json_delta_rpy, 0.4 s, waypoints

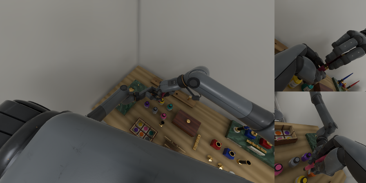R 437 -18 184, 6 6 -100, -26 96 4, 7, tips 17 34 123, 24 58 124, 6 57 125, -14 43 56. L 441 -12 143, -17 -99 -1, -99 17 -1, 9, tips 16 -34 123, 25 -59 125, 6 -59 124, -13 -41 62. Base. Head 20 60. Camera 113 23 729, 47 17 -87, 34 -94 0

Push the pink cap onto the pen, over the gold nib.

{"right": {"position": {"x": 0.0, "y": -0.1, "z": 1.9}, "grip": 0.19, "thumb": {"thumb_x": 0.2, "thumb_y": -7.8, "thumb_z": 0.2}, "index": {"index_x": 1.2, "index_y": 7.7, "index_z": 0.1}, "middle": {"middle_x": 0.0, "middle_y": 9.7, "middle_z": 0.2}, "ring": {"ring_x": 0.0, "ring_y": -1.0, "ring_z": 2.0}}, "left": {"position": {"x": 0.1, "y": 0.1, "z": 0.0}, "grip": 0.00, "thumb": {"thumb_x": 3.3, "thumb_y": -21.5, "thumb_z": -8.5}, "index": {"index_x": -1.0, "index_y": 12.8, "index_z": -4.7}, "middle": {"middle_x": 0.0, "middle_y": 9.7, "middle_z": -3.8}, "ring": {"ring_x": -0.1, "ring_y": -1.0, "ring_z": -4.8}}, "head": {"pan": -0.1, "tilt": -0.1}}
